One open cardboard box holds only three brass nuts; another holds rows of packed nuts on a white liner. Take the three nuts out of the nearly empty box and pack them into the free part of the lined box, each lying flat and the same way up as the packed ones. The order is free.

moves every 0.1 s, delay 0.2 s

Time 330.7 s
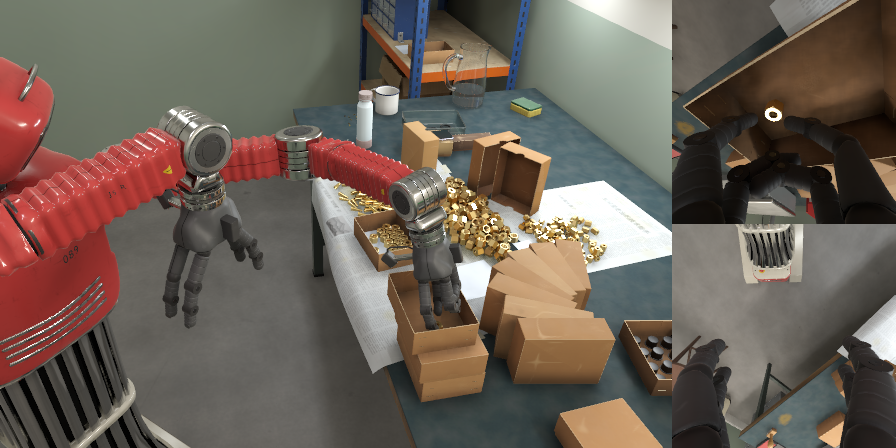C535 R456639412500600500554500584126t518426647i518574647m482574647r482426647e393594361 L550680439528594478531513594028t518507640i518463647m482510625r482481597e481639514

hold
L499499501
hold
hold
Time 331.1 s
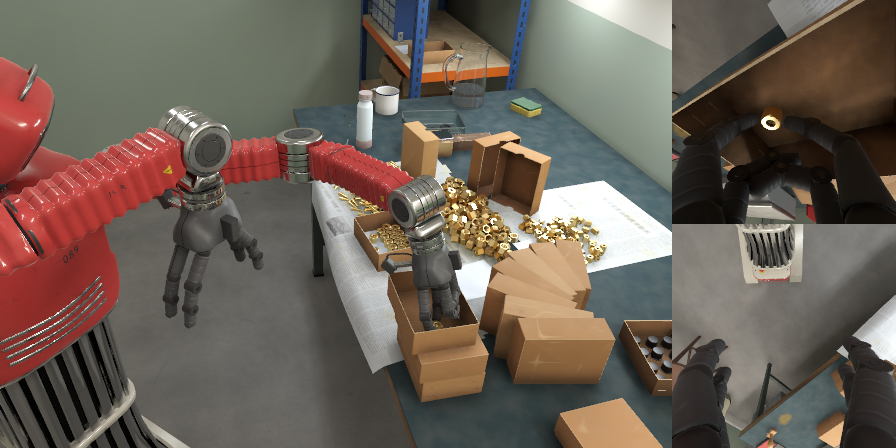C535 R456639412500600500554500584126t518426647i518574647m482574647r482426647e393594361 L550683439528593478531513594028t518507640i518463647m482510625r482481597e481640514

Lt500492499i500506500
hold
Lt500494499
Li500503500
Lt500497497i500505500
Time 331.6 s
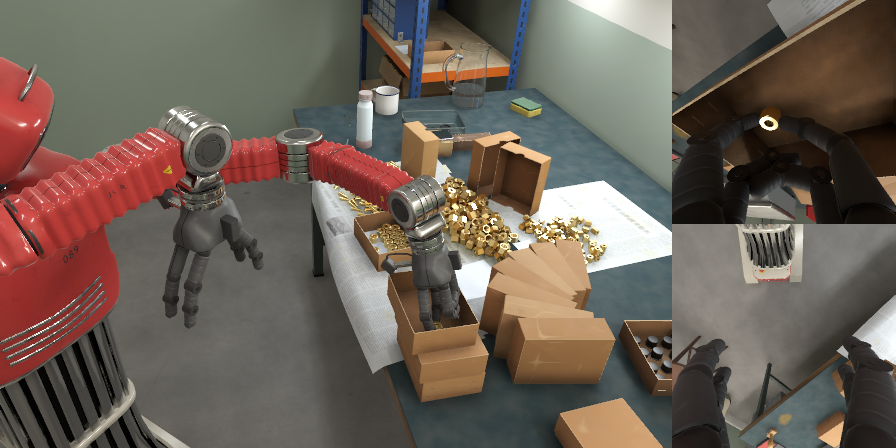C535 R456639412500600500554500584126t518426647i518574647m482574647r482426647e393594361 L550683439528593478531513594018t518500639i518466647m482510625r482481597e481640514

Lt500498497i500507499
Li500509499
Lt500499498i500510498
Lt500498497i500510498
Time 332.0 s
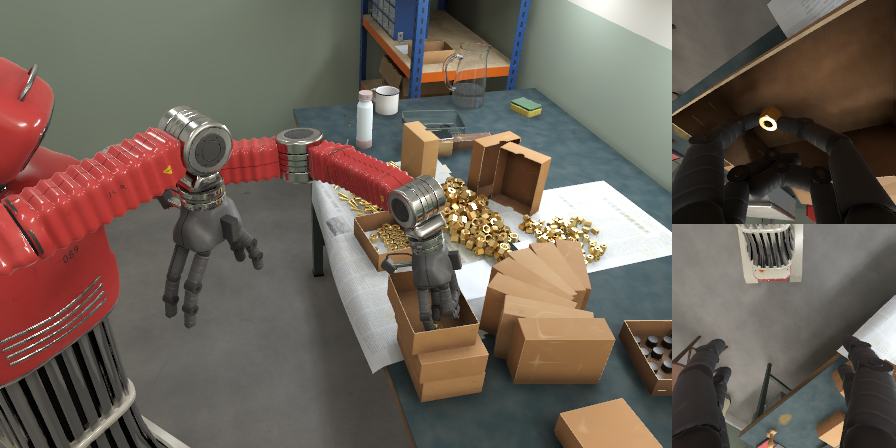C535 R456639412500600500554500584126t518426647i518574647m482574647r482426647e393594361 L550683439528593478531513594016t518499637i518468647m482510625r482481597e481640514

Lt500497496
hold
hold
L500493500
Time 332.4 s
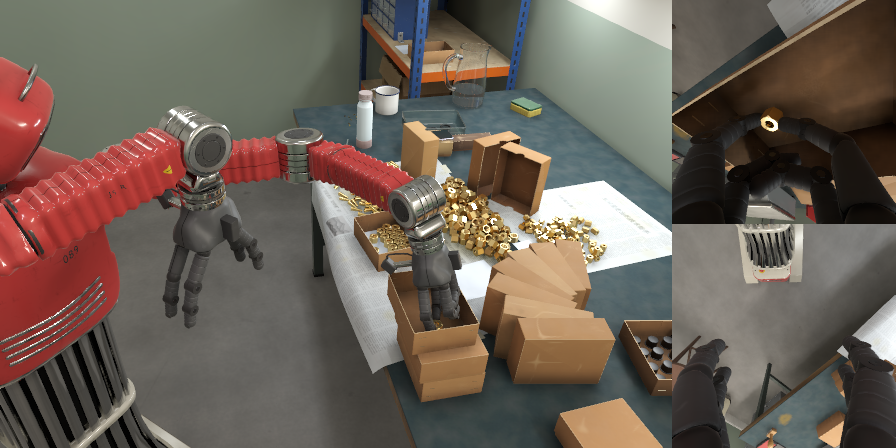C535 R456639412500600500554500584126t518426647i518574647m482574647r482426647e393594361 L550683439528593478531513594015t518501636i518469647m482510625r482481597e481640514

L500487500
L499477500
L499471500
L499466501
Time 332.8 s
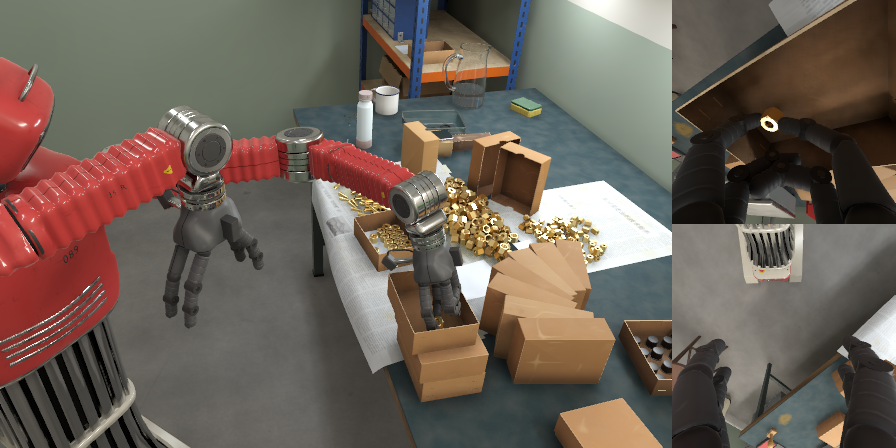C535 R456639412500600500554500584126t518426647i518574647m482574647r482426647e393594361 L550680439528594478531513594015t518501635i518469647m482510625r482481597e481639514

L499467500
L499477500
hold
hold
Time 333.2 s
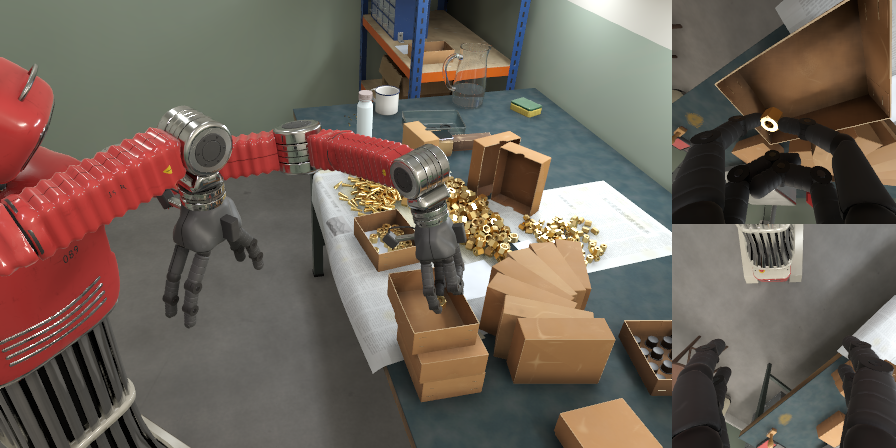C535 R456639412500600500554500584126t518426647i518574647m482574647r482426647e393594361 L550668439528593478531513594015t518501635i518469647m482510625r482481597e481634512

hold
L497493512500498500500
L494490524501495500500
L491490539501492500500
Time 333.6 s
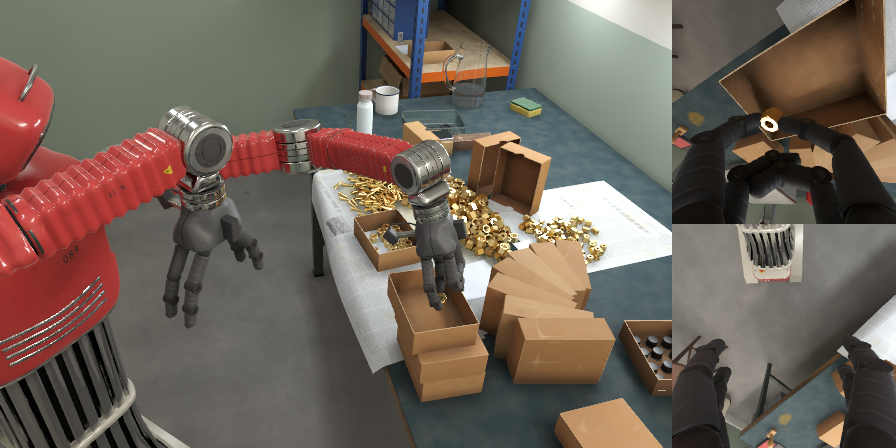C535 R456639412500600500554500584126t518426647i518574647m482574647r482426647e393594361 L550667439528594478531513594015t518501635i518469647m482510625r482481597e481633511

L489495547501491500500
L489500552501491500500e487501544
L489503553501491500500
L489505552501490500500
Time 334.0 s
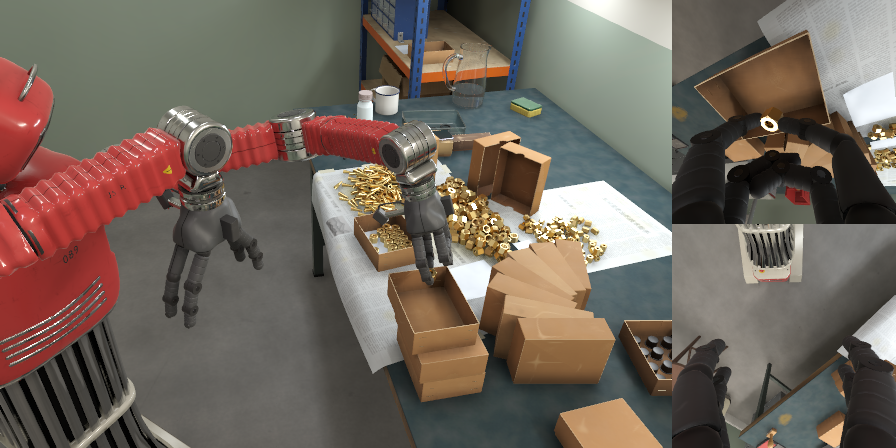C535 R456639412500600500554500584126t518426647i518574647m482574647r482426647e393594361 L546664456531594483520512597015t518501635i518469647m482510625r482481597e478633523

L489507551501490500500
L489509550501491501500
L489511550501491501500
L489513549501491500500
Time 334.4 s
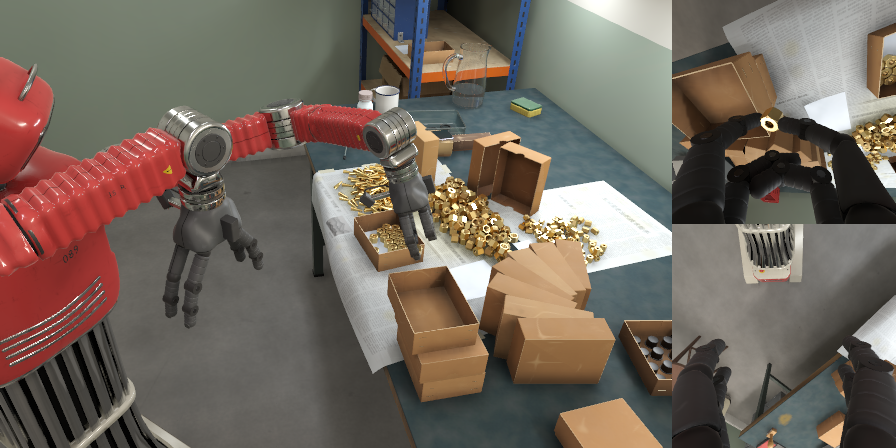C535 R456639412500600500554500584126t518426647i518574647m482574647r482426647e393594361 L543667475533594488508510599015t518501635i518469647m482510625r482481597e471635541

L490515549501491500500
L490517548501491500500
L490520548501491501500
L490521546501491501500
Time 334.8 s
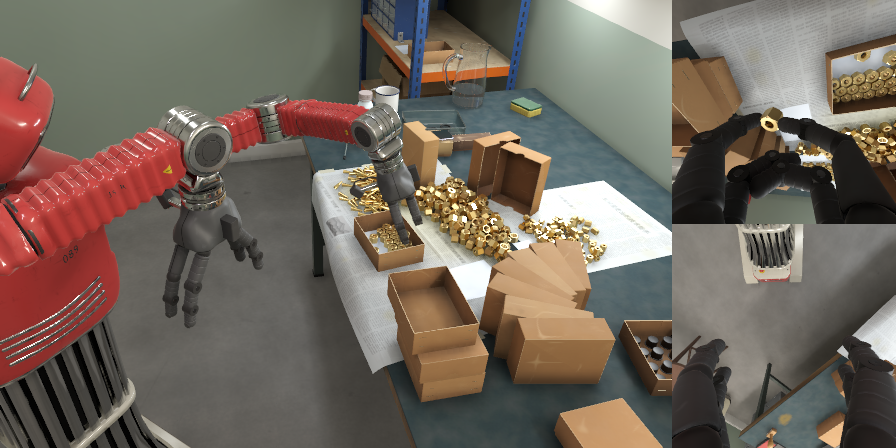C535 R456639412500600500554500584126t518426647i518574647m482574647r482426647e393594361 L538674498534594494493509599015t518501635i518469647m482510625r482481597e462638555

L490523546501491500500
L490526545501492500500
L491526541500492500500
L493522533500494500500
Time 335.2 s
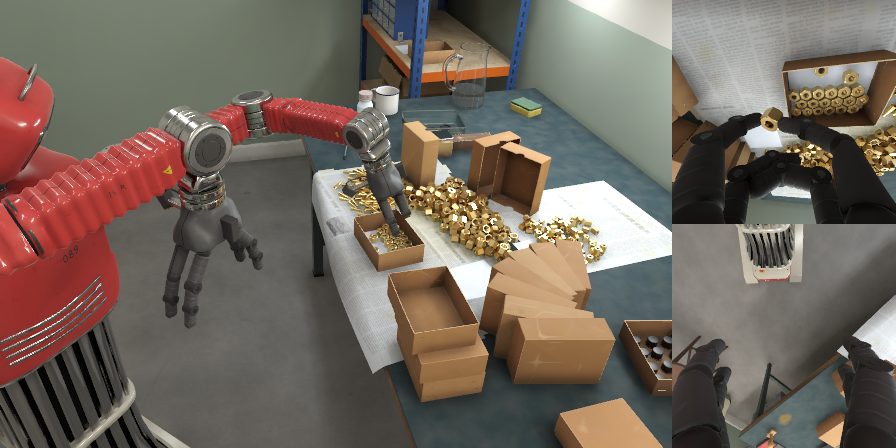C535 R456639412500600500554500584126t518426647i518574647m482574647r482426647e393594361 L534684517534594499480508598015t518501635i518469647m482510625r482481597e451641566

L494517524500496500500
L497509512500498500500
L499502504
hold
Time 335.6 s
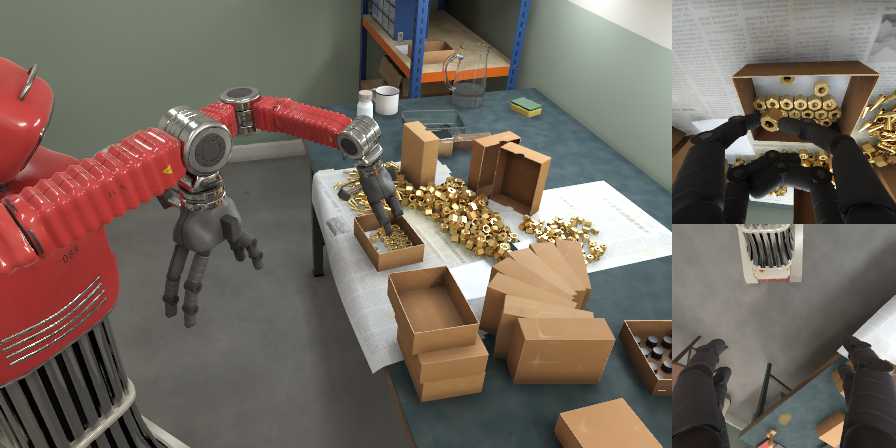C535 R456639412500600500554500584126t518426647i518574647m482574647r482426647e393594361 L531693530534594502473508596015t518501635i518469647m482510625r482481597e443642573

hold
L499513500500500499500
L499527500500499498500
L499532501
L500526501
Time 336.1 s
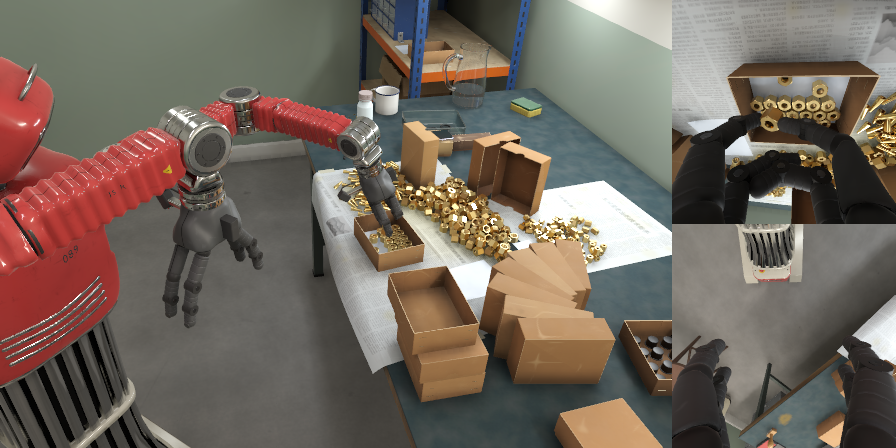C535 R456639412500600500554500584126t518426647i518574647m482574647r482426647e393594361 L532693530534594502473508596015t518501635i518469647m482510625r482481597e442642573

L499519500
L499513500
L499508500
L499504501
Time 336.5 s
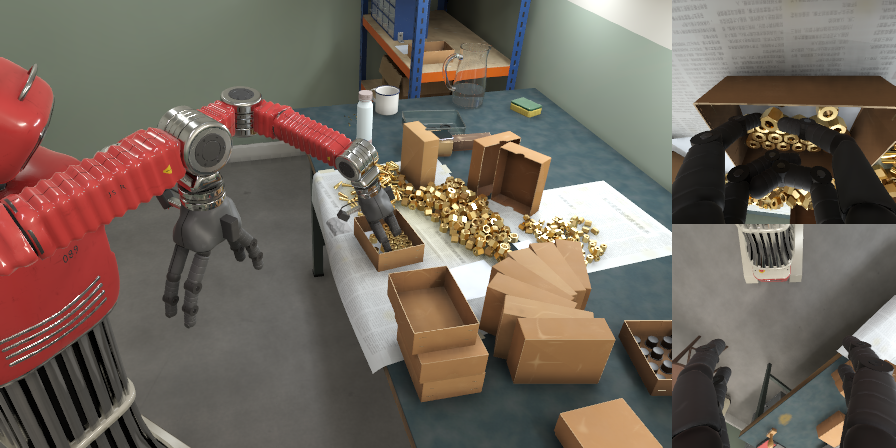C535 R456639412500600500554500584126t518426647i518574647m482574647r482426647e393594361 L532707530536593503472508596015t518501635i518469647m482510625r482481597e442642573

L500501500
hold
hold
hold
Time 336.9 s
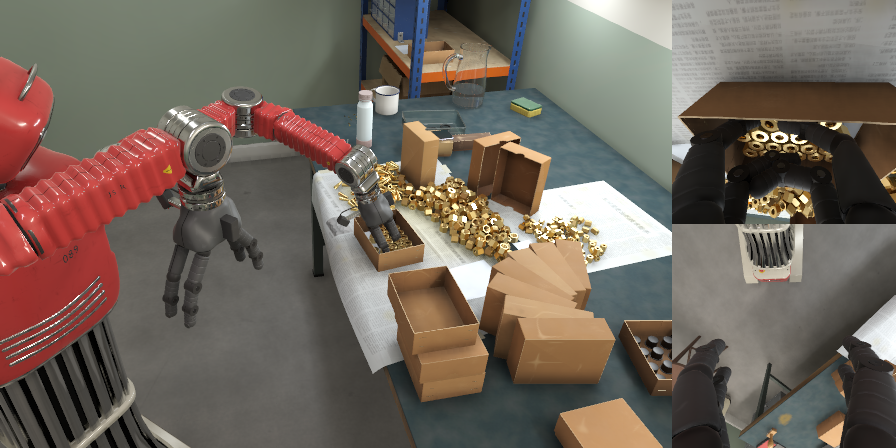C535 R456639412500600500554500584126t518426647i518574647m482574647r482426647e393594361 L532710530536593503472508596015t518500635i518469647m482510625r482481597e442643573

L499499501t500514507i500491500
Lt500517507i500490500
Lt500517507i500489500
Lt500502501i500496500
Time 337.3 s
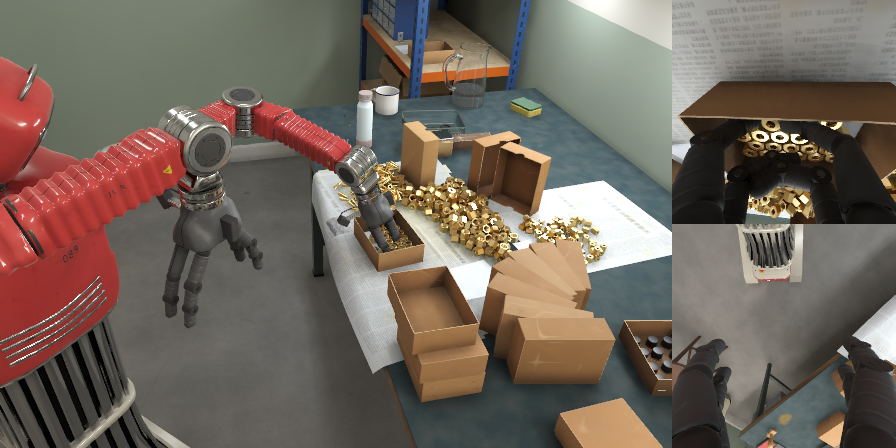C535 R456639412500600500554500584126t518426647i518574647m482574647r482426647e393594361 L532710530536593503472508596024t518507639i518467647m482510625r482481597e442643573

Lt500491497i500502500
Lt500487495i500504500
Lt500492497
hold
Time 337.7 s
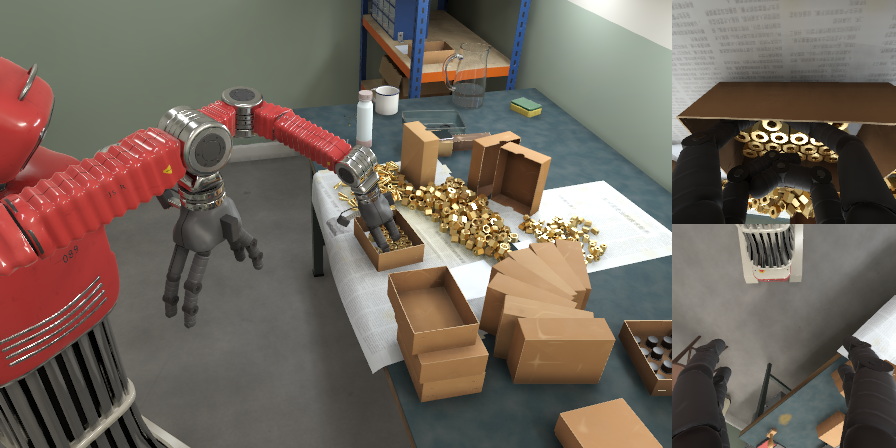C535 R456639412500600500554500584126t518426647i518574647m482574647r482426647e393594361 L531710530536593503472508596033t518511641i518461647m482510625r482481597e442643573

Lt500500501
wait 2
L499494500
L499487500
L500477500
L500471500
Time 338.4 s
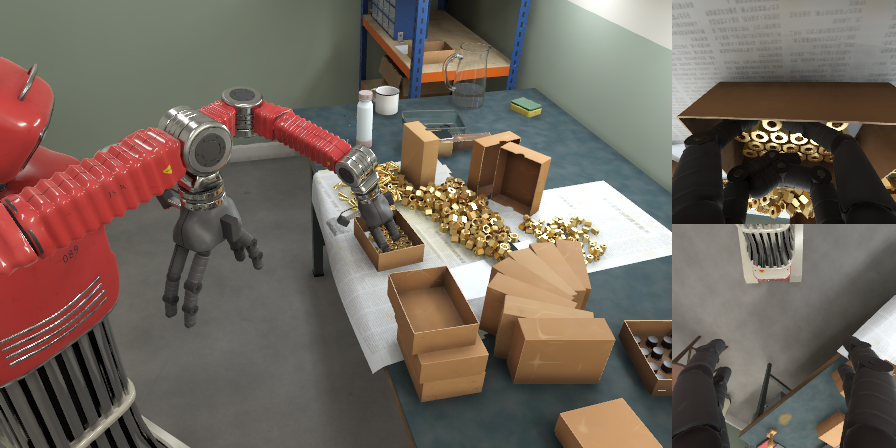C535 R456639412500600500554500584126t518426647i518574647m482574647r482426647e393594361 L531709530536593503472508596026t518506640i518463647m482510625r482481597e442642573

L500466500
L499467501
L499478501
hold
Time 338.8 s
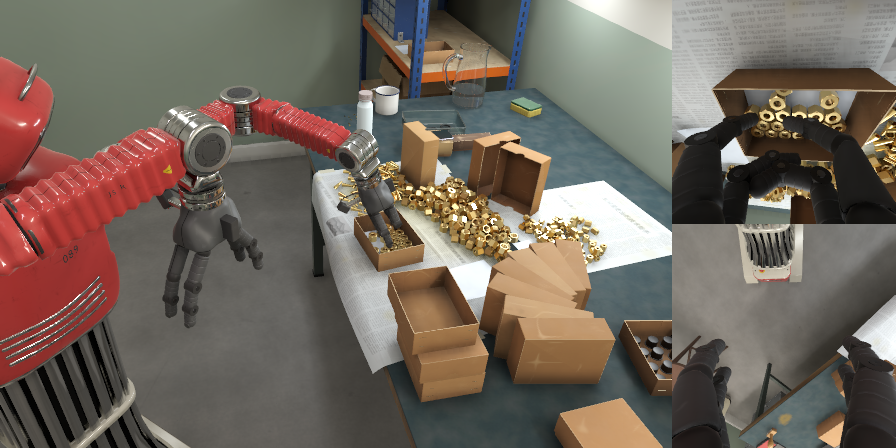C535 R456639412500600500554500584126t518426647i518574647m482574647r482426647e393594361 L532699530536593503472508596026t518506640i518464647m482510625r482481597e442642573

L500498500
hold
L499496500t500519506i500491500m500489509r500510524
L499485501t500539507i500487500m500444522r500567550
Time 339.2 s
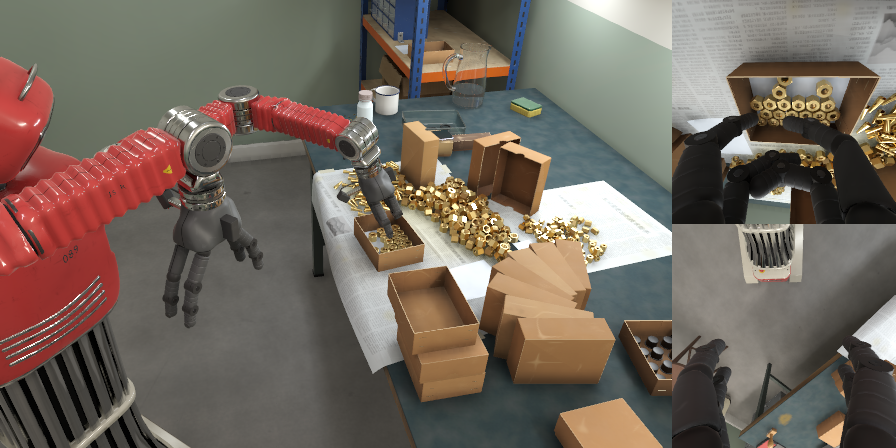C535 R456639412500600500554500584126t518426647i518574647m482574647r482426647e393594361 L531693530536593503472508596026t518506640i518464647m482510625r482481597e441641573

L498472501t500537506i500485500m500440520r500570548
L494458502t500531501i500487500m500451509r500565527
L488450504t500520500i500488500m500471501r500537503
L481450508t500516499i500488499m500482499r500521499e494501505
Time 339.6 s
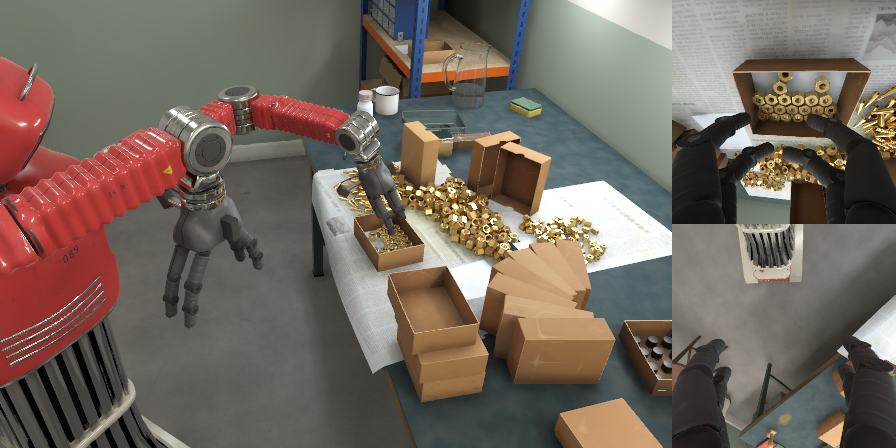C535 R456639412500600500554500584126t518426647i518574647m482574647r482426647e393594361 L531688530536593503472508596070t518539647i518452647m482469646r482523644e441641573

L475454511t500514499i500488499m500486499r500515499e490502507
L475465511t500510500i500488500m500488500r500512500e489502507
L478477509t500511500i500488500m500488500r500512500e490501506
L487489505t500506501i500493500e493502504
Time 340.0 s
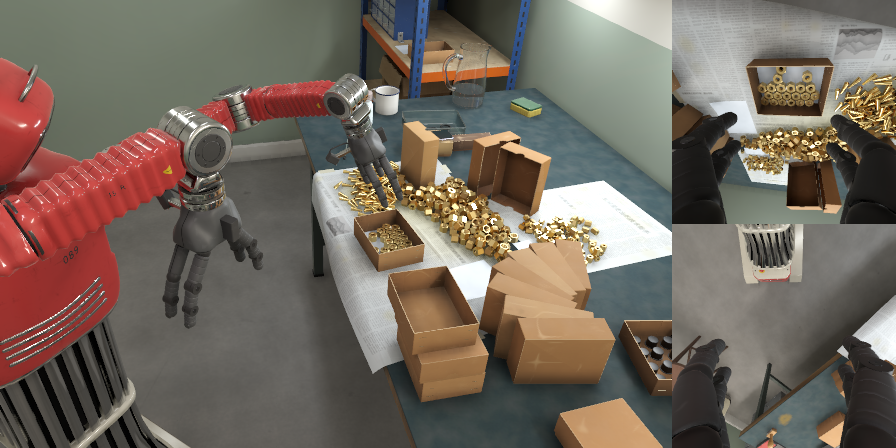C535 R456639412500600500554500584126t518426647i518574647m482574647r482426647e393595361 L524668533536593502472508596109t518562647i518438647m482438647r482562647e439641575

Lt500506500e498502502
Lt500502500
hold
L499499501
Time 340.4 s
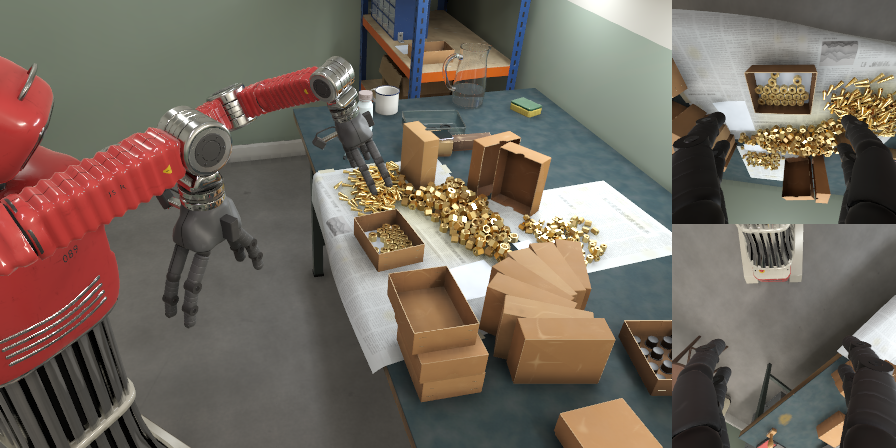C535 R456639412500600500554500584126t518426647i518574647m482574647r482426647e393594361 L518662536536593502472508596126t518572647i518426646m482426647r482574646e436642577

hold
hold
hold
hold
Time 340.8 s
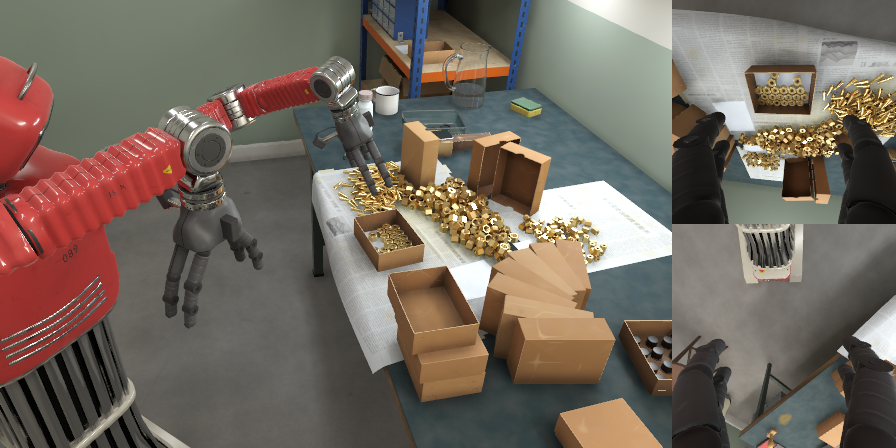C535 R456639412500600500554500584126t518426647i518574647m482574647r482426647e393594361 L518662536536593503472508596126t518574647i518426646m482426647r482575646e436642576

hold
hold
hold
hold
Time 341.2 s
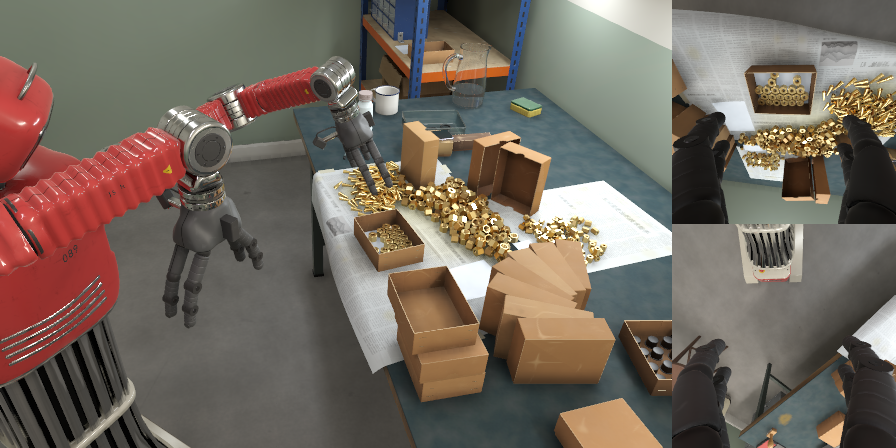C535 R456639412500600500554500584126t518426647i518574647m482574647r482426647e393594361 L518662536536593503472508596126t518574647i518426646m482426647r482575646e436642576

done
